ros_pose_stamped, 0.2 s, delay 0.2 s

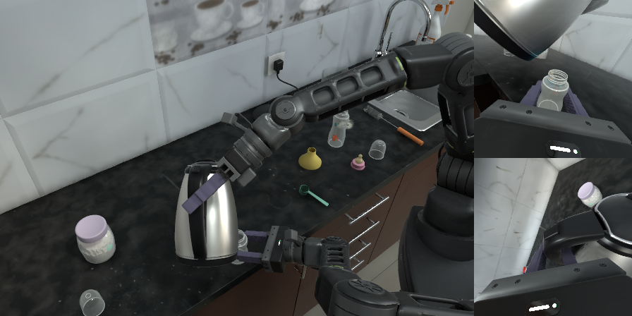R 675 47 312, 66 52 -55, 4 -75 -66, 31. L 605 -57 49, 95 -15 -26, -15 -99 0, 51. Camera 511 549 898, 11 -74 -66, -99 -15 1
right_pose: {position: {x: 0.6745, y: 0.0466, z: 0.3116}, orientation: {x: -0.873, y: 0.106, z: -0.335, w: 0.339}}
right_gripper: {position: 0.0311}
left_pose: {position: {x: 0.6052, y: -0.0569, z: 0.0494}, orientation: {x: 0.793, y: -0.061, z: 0.605, w: 0.046}}
left_gripper: {position: 0.0511}

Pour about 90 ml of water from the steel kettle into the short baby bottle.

right_pose: {position: {x: 0.6337, y: 0.0854, z: 0.2994}, orientation: {x: -0.852, y: 0.134, z: -0.328, w: 0.386}}
right_gripper: {position: 0.0003}
left_pose: {position: {x: 0.6051, y: -0.0567, z: 0.0497}, orientation: {x: 0.793, y: -0.061, z: 0.605, w: 0.046}}
left_gripper: {position: 0.0413}
